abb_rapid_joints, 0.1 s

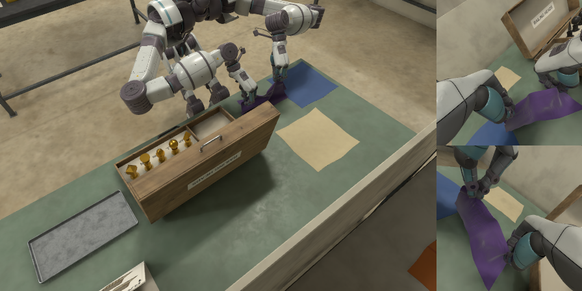R joints 115 47 -75 133 52 -92 76, 638 -76 62, 1 0 -100, 100 8 1, 0, tips 23 48 151, 29 68 154, 6 68 153. L joints 113 46 -60 126 63 -89 52, 670 75 141, 1 -1 -100, -94 35 -1, 0, tips 20 -47 154, 29 -58 153, 5 -60 154. Torso joints 277. Base. Camera 1421 -769 1056, -51 33 -79, 58 81 -4
T_ROB_R: MoveAbsJ [114.9,46.8,-74.6,132.9,51.9,-92.3,76.1], vmax, fine, tool0;
T_ROB_R: g_MoveTo 0.0;
T_ROB_R: Set_thumb [22.5,48.4,151.4];
T_ROB_R: Set_index [29.4,68.0,153.6];
T_ROB_R: Set_middle [6.2,67.5,152.9];
T_ROB_L: MoveAbsJ [112.7,45.8,-60.4,126.0,62.8,-89.1,52.2], vmax, fine, tool0;
T_ROB_L: g_MoveTo 0.0;
T_ROB_L: Set_thumb [20.0,-46.9,153.5];
T_ROB_L: Set_index [28.9,-57.9,153.1];
T_ROB_L: Set_middle [5.2,-60.3,154.4];
Set_torso [276.9];
Set_base [0.0,0.0,0.0];

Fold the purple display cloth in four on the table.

T_ROB_R: MoveAbsJ [116.1,47.7,-72.9,132.8,54.6,-92.3,74.0], vmax, fine, tool0;
T_ROB_R: Set_thumb [24.4,68.2,143.7];
T_ROB_R: Set_index [29.0,53.0,147.4];
T_ROB_R: Set_middle [6.4,63.3,151.1];
T_ROB_L: MoveAbsJ [113.5,45.3,-60.4,126.9,62.5,-91.5,55.4], vmax, fine, tool0;
T_ROB_L: Set_thumb [24.1,-75.5,142.5];
T_ROB_L: Set_index [28.6,-42.8,146.3];
T_ROB_L: Set_middle [6.9,-51.2,149.3];
Set_base [0.0,-0.1,0.0];
